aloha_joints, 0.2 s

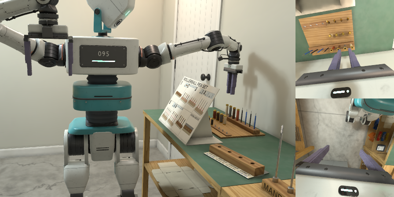R joints 125 49 -90 113 -57 105 -112, 350 -200 351, 0 0 -100, 0 100 0, 128. L joints 150 70 52 61 -116 -82 -41, -113 757 184, 0 -1 -100, -100 -7 0, 30. Torso joints 388. Base. Camera 1437 -66 486, -96 20 -21, 20 98 3
[2.621, 1.217, 0.911, 1.065, -2.023, -1.428, -0.719, 0.23, 2.190, 0.850, -1.563, 1.964, -0.996, 1.834, -1.947, 1.00, 0.388, 0.000, 0.000, 0.000]

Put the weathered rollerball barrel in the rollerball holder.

[2.606, 1.267, 0.972, 1.041, -2.013, -1.362, -0.707, 0.23, 2.190, 0.851, -1.564, 1.964, -0.998, 1.834, -1.948, 1.00, 0.388, 0.000, 0.000, 0.000]
